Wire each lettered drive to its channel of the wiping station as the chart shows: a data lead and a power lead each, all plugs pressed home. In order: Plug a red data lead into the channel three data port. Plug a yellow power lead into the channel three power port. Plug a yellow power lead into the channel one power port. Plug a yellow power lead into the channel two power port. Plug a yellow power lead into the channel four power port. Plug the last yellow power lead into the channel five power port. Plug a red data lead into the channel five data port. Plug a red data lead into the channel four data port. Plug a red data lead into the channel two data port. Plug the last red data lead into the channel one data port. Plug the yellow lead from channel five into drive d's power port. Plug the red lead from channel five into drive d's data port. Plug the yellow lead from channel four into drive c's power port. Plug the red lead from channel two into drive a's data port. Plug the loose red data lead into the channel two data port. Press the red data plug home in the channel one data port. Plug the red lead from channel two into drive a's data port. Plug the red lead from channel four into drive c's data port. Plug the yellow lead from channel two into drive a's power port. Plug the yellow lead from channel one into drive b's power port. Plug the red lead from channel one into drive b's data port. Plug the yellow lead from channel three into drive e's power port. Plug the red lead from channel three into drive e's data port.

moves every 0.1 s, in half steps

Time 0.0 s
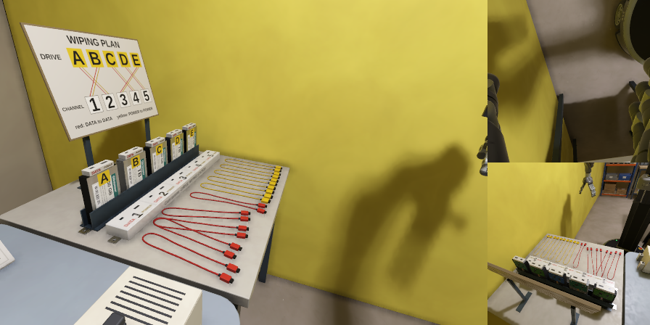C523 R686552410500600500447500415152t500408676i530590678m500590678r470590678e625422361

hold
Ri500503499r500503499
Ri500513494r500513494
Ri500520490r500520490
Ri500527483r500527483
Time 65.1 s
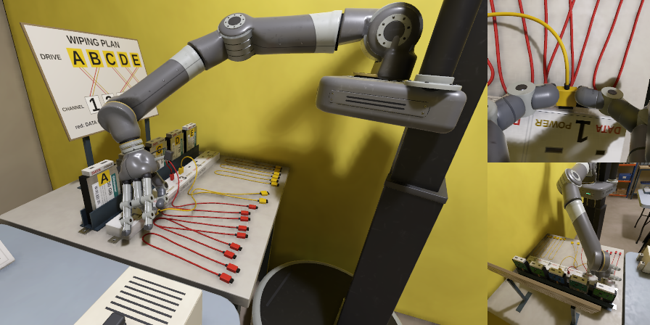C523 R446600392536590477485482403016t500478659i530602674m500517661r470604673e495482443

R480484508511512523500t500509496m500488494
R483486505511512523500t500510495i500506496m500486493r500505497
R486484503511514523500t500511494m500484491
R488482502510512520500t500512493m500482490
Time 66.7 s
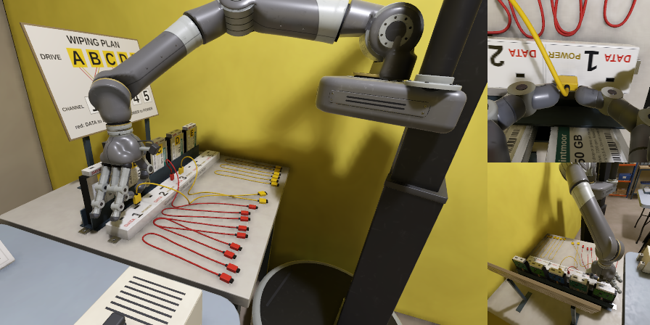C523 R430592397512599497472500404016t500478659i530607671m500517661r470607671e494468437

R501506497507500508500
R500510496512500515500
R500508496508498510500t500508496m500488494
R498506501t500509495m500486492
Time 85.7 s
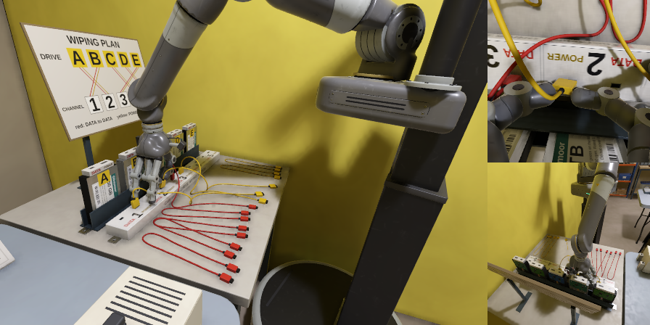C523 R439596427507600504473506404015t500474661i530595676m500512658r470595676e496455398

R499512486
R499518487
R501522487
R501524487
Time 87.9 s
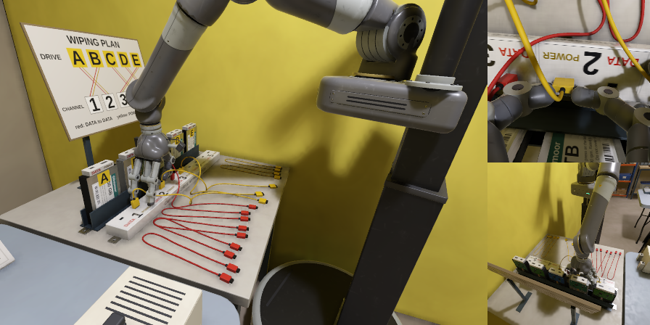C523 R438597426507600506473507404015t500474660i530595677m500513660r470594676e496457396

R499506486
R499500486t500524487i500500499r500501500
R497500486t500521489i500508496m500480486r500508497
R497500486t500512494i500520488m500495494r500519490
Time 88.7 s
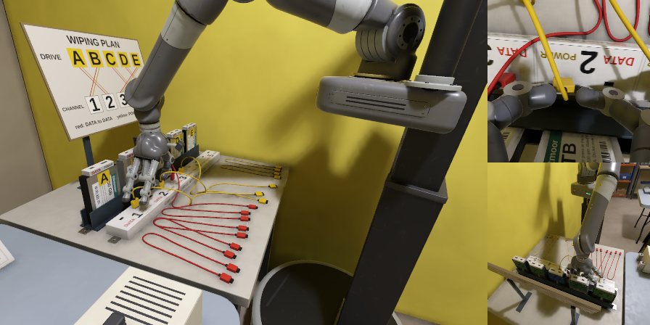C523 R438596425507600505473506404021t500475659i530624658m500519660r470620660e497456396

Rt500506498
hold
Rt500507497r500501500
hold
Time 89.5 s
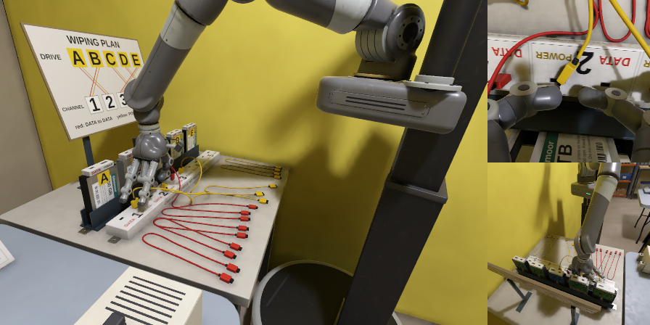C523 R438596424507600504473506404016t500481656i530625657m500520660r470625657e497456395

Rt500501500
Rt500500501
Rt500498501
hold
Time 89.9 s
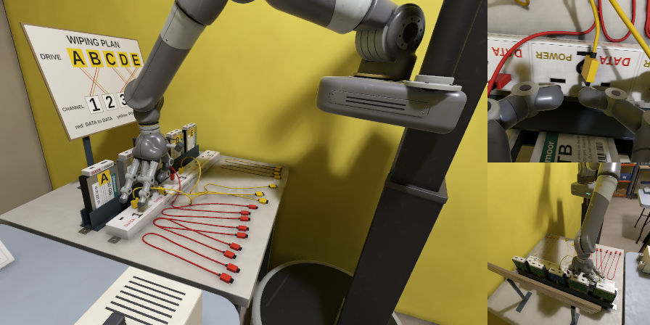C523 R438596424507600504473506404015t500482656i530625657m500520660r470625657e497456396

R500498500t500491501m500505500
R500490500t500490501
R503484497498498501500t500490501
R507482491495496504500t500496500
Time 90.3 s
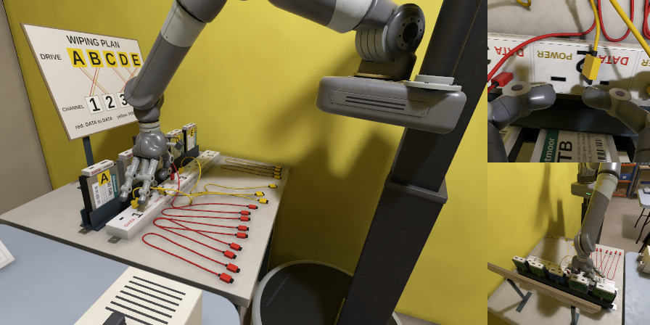C523 R438595424507600504473506404027t500474657i530625657m500524660r470625657e497454396

R512486482492494507500t500499500
R519496471488488509500e508460520
R520506469488488509500
R513516478491492505500
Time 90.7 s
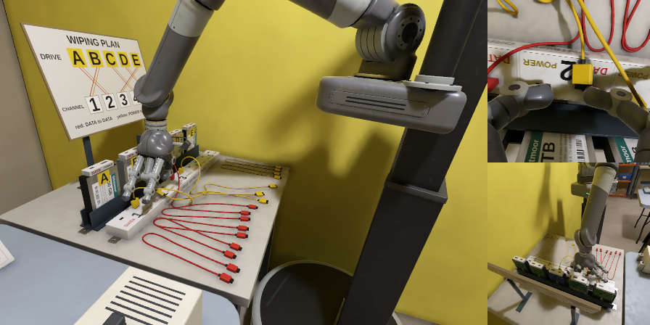C523 R441594418500600496481497402030t500472657i530625657m500525660r470625657e498447399

R505522485494496502500
R498522490
R494518490
R494510485
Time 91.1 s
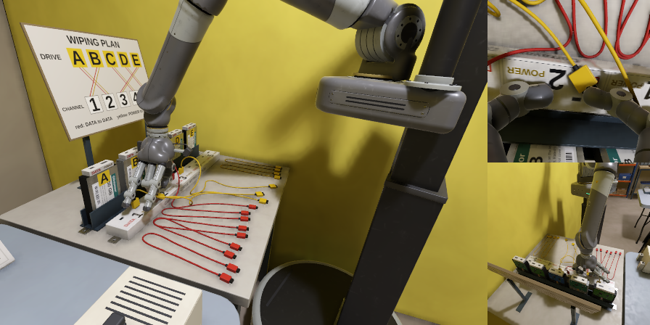C523 R441598415499600494483494402030t500472657i530625657m500525660r470625657e497450399

R493504483
R491504482
R494500485m500501500
R498488494
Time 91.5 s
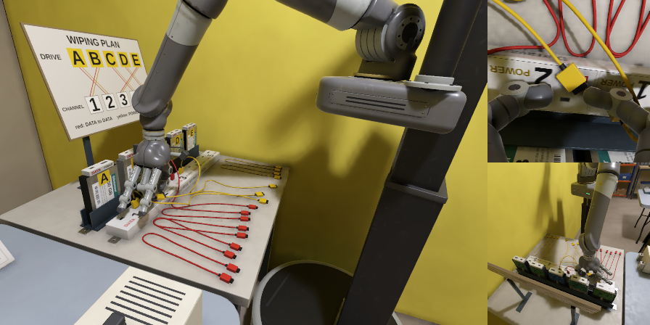C523 R440599411499600494482494402030t500472657i530625657m500525660r470625657e497451397

R503472501500498500500
R510456505500490500500
R515450505500484500500m500500501
R514458503500484500500
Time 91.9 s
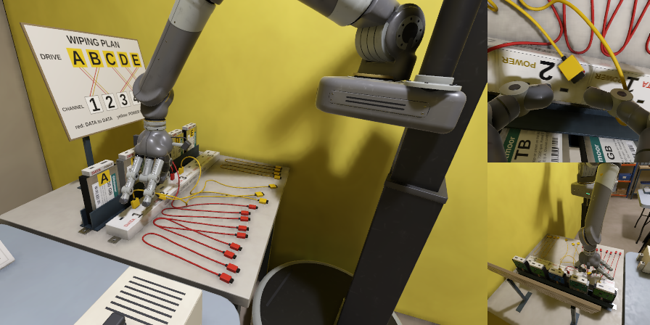C523 R441590412499600494489494401031t500472657i530625657m500526660r470625657e500443397

R511474502500490500500
R504488500
Rm500500499
hold
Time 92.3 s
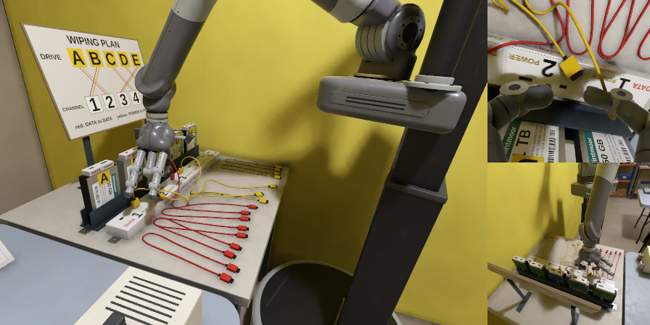C523 R443587412499600494494494400031t500472657i530625657m500526661r470625657e501440397

R501502502500498500500
hold
hold
R498500507502504499500e498504501
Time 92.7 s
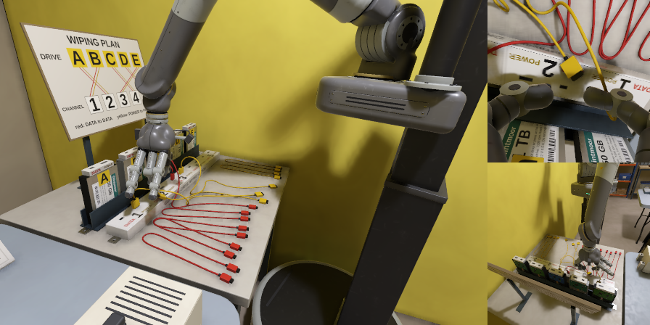C523 R443587412499600494495494400031t500472657i530625657m500526660r470625657e501440397

R495502515505508496500e496510500
R487504528507516495500
R483504539510520494500
R484500541510522492500
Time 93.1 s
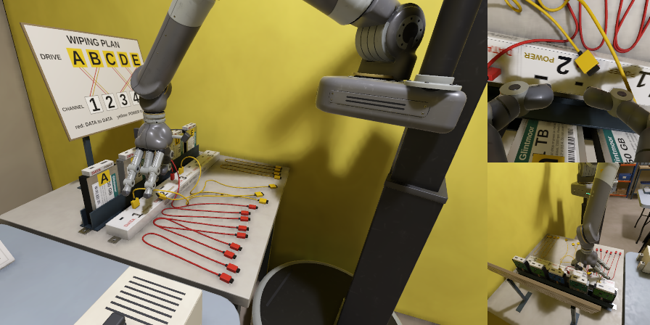C523 R440588418503600499484500401031t500472657i530625657m500526660r470625657e500444396

R487492537510520492500
R500472522507508495500
R514458499502492499500
R521472481497470503500
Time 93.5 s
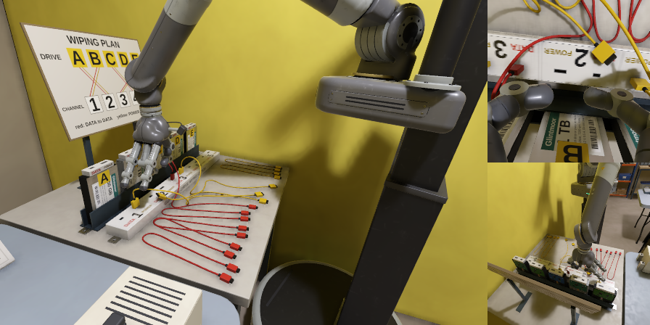C523 R439583423506600503476505403031t500472657i530625657m500526660r470625657e501443395

R520500473493450505500
R516516470493440503500
R514518471493438503500e499488526
R514516471490440502500
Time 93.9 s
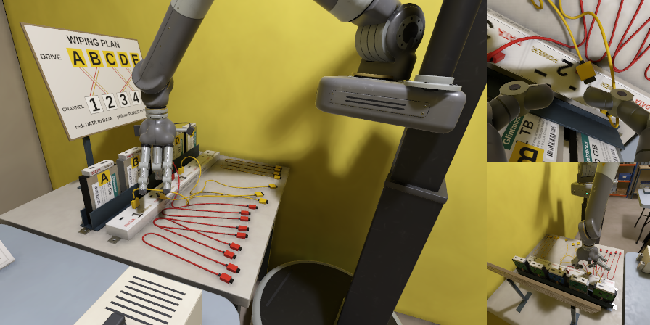C523 R444584417503600500515500401031t500472657i530625657m500526660r470625657e502438398

R513514473490446502500
R509512479494460500500e497502510
R506506487496478500500e500506494
R504502494497490499500
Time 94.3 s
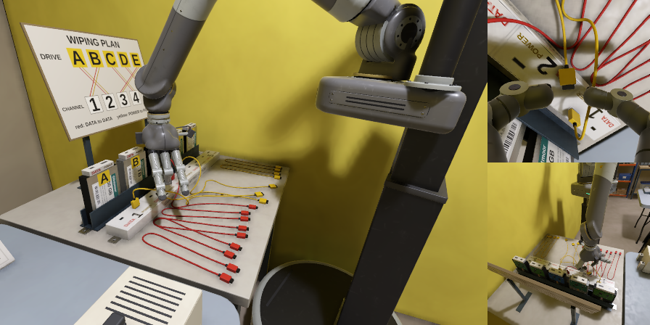C523 R446587411503600495550494414031t500472657i530625657m500526660r470625657e502439400

hold
hold
hold
R500510500498498501500
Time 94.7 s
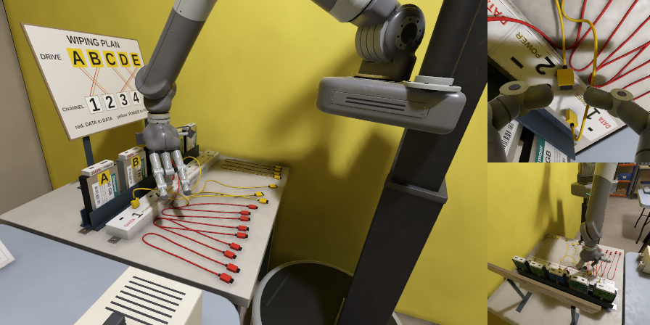C523 R446587411504600495552494415031t500472657i530625657m500526660r470625657e502439400

R501522502497492499500
R502536506497486497500
R504548505495484498500
R503540503496490500500
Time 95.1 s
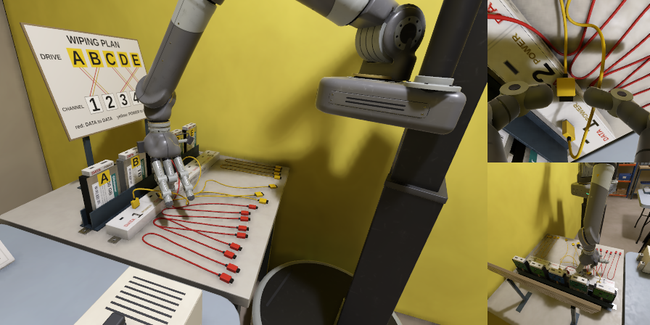C523 R447594412506600493559491420031t500472657i530625657m500526660r470625657e498445403

R503526501497496499500
R500512500500498500500
hold
hold
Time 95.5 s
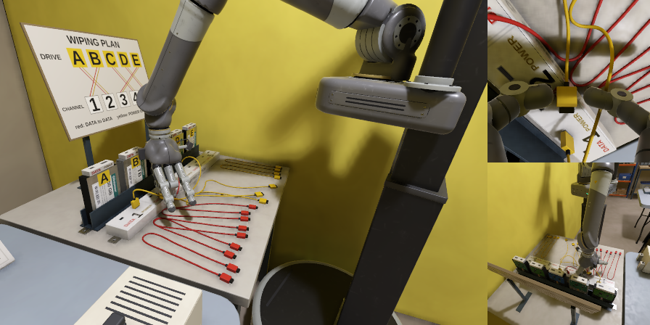C523 R447598412506599492561490421031t500472657i530625657m500526660r470625657e497448404

hold
R501504502501500502500
R501508502503500503500
R502510499503500503500
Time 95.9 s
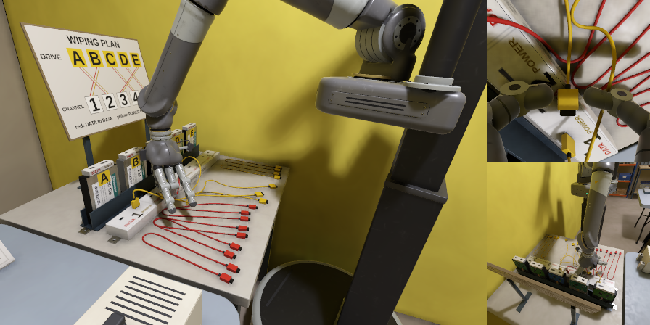C523 R447599412505600493561491421031t500472657i530625657m500526660r470625657e497448403

R502508499503500503500
hold
R500502500
hold
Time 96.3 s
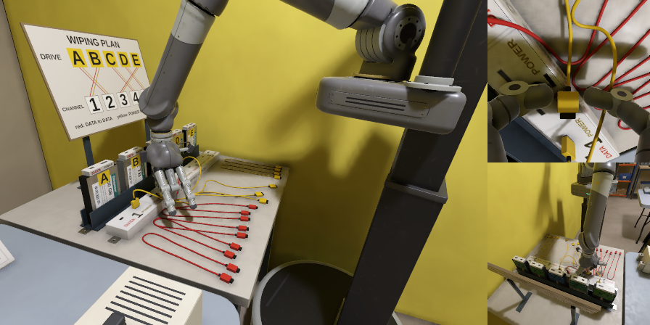C523 R447600412504600495561493421031t500472657i530625657m500526660r470625657e497449402

Rt500505500m500495500
hold
hold
Rt500503500m500495500
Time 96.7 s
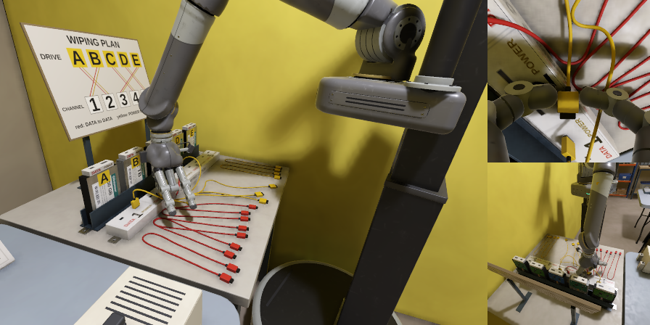C523 R447600412504600495561493421022t500476657i530625657m500521660r470625657e497449402

Rt500503500m500495500
Rt500503500m500495500
Rt500503500m500495500
Rt500501499m500497498
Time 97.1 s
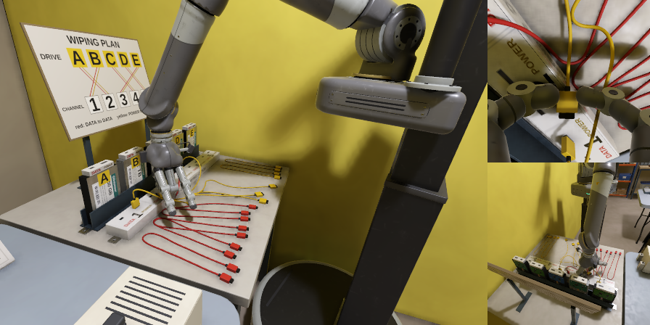C523 R447600412504600495561493421016t500478658i530625657m500518661r470625657e497449402

Rt500506497i500495504m500489495r500497503
Rt500511494i500493506m500482490r500493506
R500494500t500512494i500493506m500480489r500491507
R500482500i500492506r500490508
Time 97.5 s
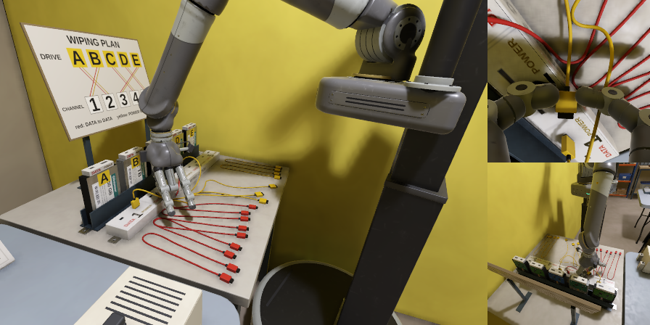C523 R447599412504600495561493421016t500478659i530618663m500517660r470614666e497448402

R500464500t500513493i500492506m500480489r500493505
R502446499i500492506r500497502
R502444499t500514492i500492505r500498501
R500458500i500492505r500497502
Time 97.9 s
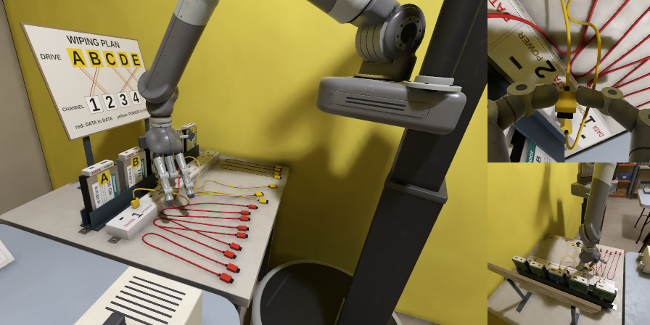C523 R447588412503600495561494421016t500478659i530607670m500517660r470609670e501440401

R500478500i500493504r500496503
R500492500i500493504m500480488r500496503
R500498500i500494503r500499501
Ri500495502r500502499
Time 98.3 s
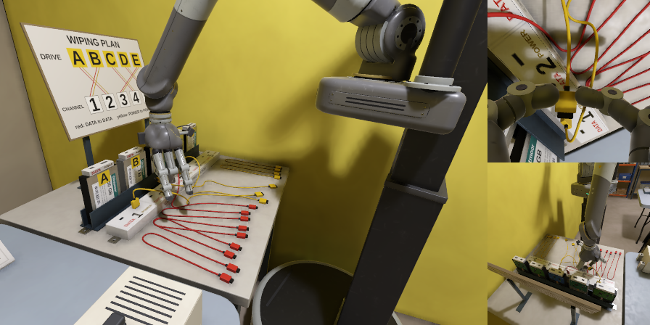C523 R447586412504600495561493421016t500478659i530600674m500517660r470606672e502438401

hold
R501502502500504500500i500496501e498500505
R500502504500512500500e498500505
R497506510500526500500
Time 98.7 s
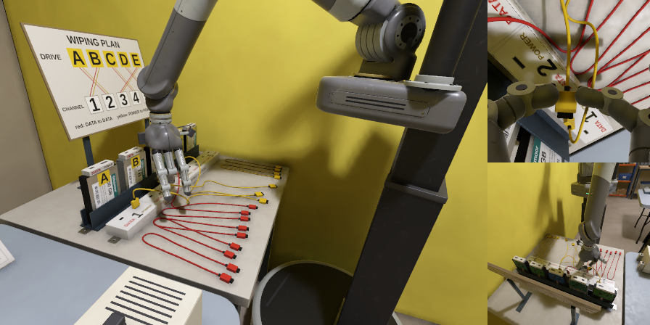C523 R447587413504600494555493417016t500478659i530595676m500517660r470608670e501438401

R497510514500540500500
R496512519500552500500
R496514523500558500500
R495520521500554500500
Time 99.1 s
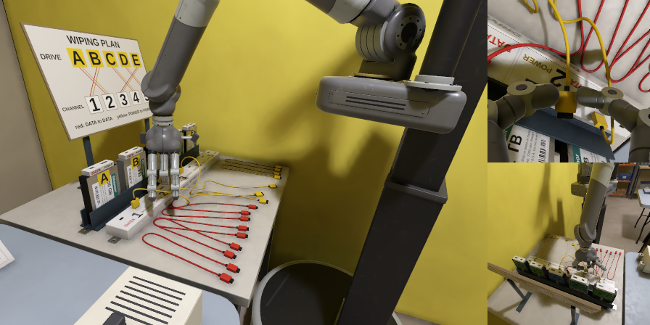C523 R446590417501600494518493402016t500478659i530595676m500517660r470608670e500441401

R496526517503544501500e493520503
R497534510501530502500e490526506
R500544504500514500500e487534505
R501538502e489530504
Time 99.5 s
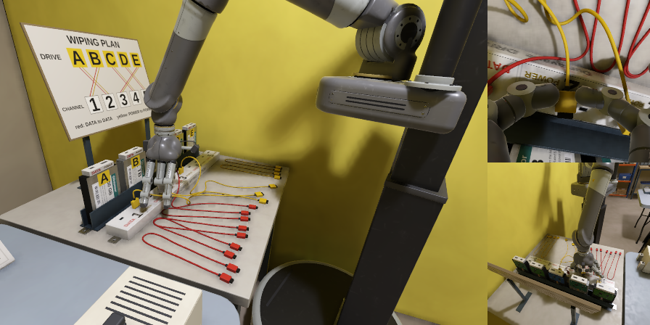C523 R446598419500600494499494400016t500478659i530595676m500517660r470608670e498447401

R502526499e494518502
R501514502t500512493i500503499m500482490r500501499e496512501
Rt500506496i500514493m500491495r500508494
R503506501t500499499i500519490m500502499r500509493
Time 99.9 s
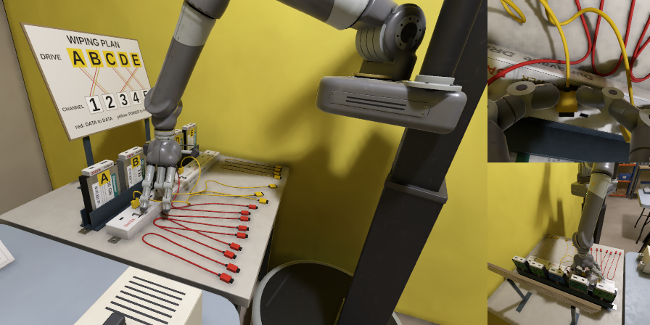C523 R445601419500600494499494400016t500478658i530603672m500518661r470612667e497450402

Rt500497500i500522486m500506500r500511492
Rt500496500i500517487m500506500r500512489
Ri500511491r500511490
Rr500509492
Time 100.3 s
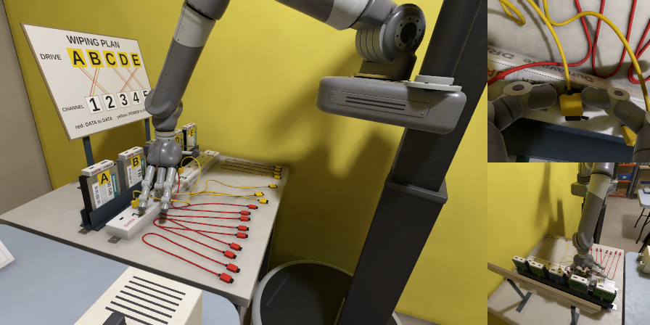C523 R446601419500600494499494400025t500475658i530623658m500523660r470626656e497450402

Rr500503498
R498500501r500498502
R494500500r500496504
Rt500505500m500495499
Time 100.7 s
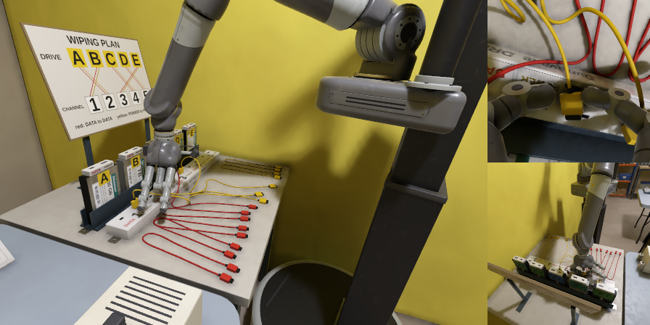C523 R445601419500600494499494400026t500474658i530625657m500524660r470624657e497451402

hold
Rm500495500
Rt500500501m500495500
Rt500501499i500498502m500495498r500499501
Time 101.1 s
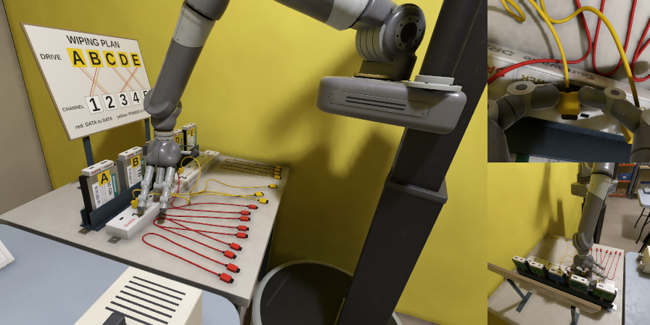C523 R445601419500600494499494400018t500478658i530625657m500519661r470625657e497451402

Rt500502498i500495504m500495497r500497502
R498496501t500503498i500494505m500495497r500496503
R498484501i500494505r500497503
R500464500t500504498i500495504m500495498r500494505
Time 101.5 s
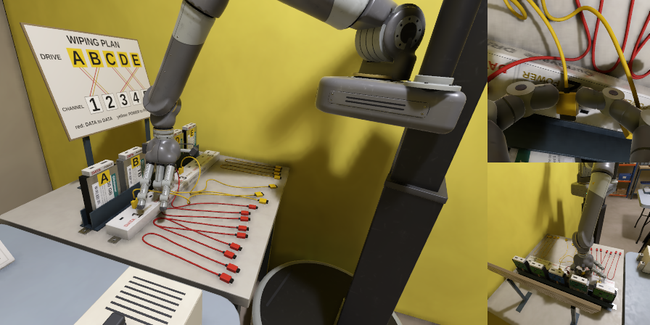C523 R445598419500600494499494400016t500478658i530618662m500517659r470621660e497449401

R502444499i500495504m500494498r500493506
R502444499t500505498i500495503r500495504
R500458500t500506497i500495503m500493497r500497502
R501478502
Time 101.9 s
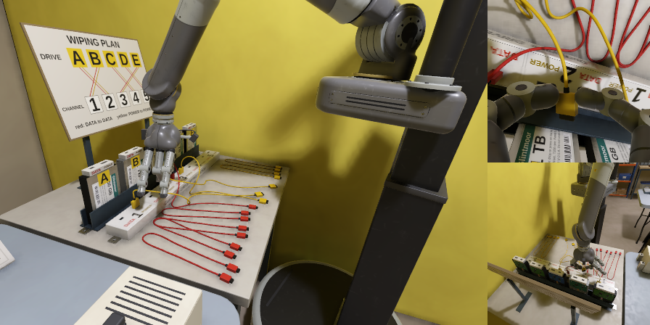C523 R445589419500600494499494400015t500478658i530612666m500516658r470614666e500441400

R500490500t500507497i500497502m500491497r500498501
Rt500508496i500497502m500491497r500496503
Ri500496503m500491497r500495503
hold
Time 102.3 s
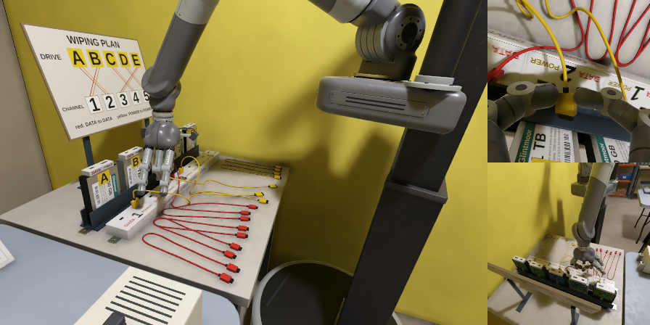C523 R445587419500600494499494400014t500478659i530608669m500515658r470609669e501440400

R501506502t500510495i500496502m500490496r500496502
R501516502t500510494i500496502r500495503
R501530502i500496502m500489495r500495503
R501542502t500511493i500497502m500488495r500495503
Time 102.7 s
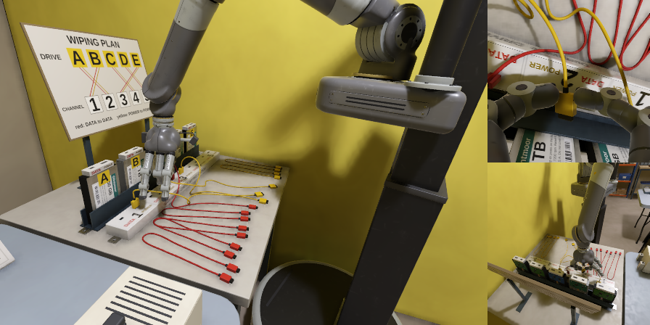C523 R445592419500600494499494400014t500478659i530604672m500515658r470604672e500443400

R503544503
R501534502t500513493i500497502m500486494r500496502
R501520502i500496502m500485493r500496502
R500510500t500514492i500496502m500484493r500496502
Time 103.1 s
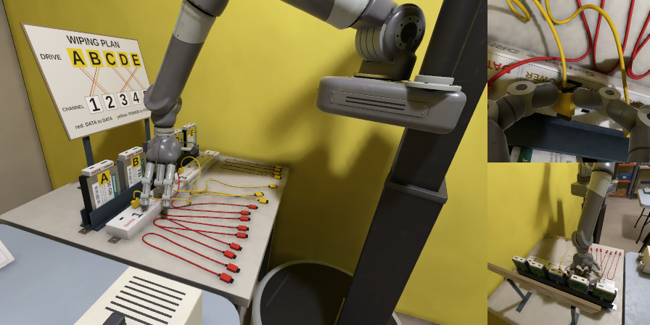C523 R445599420500600494499494400012t500477660i530600674m500513657r470600674e497449401

R502506499t500513492i500499500m500488495r500499500
R500504500t500505496i500511494m500498500r500511494
Rt500497497i500520488m500510503r500516490
Rt500494498i500519487m500514504r500516490
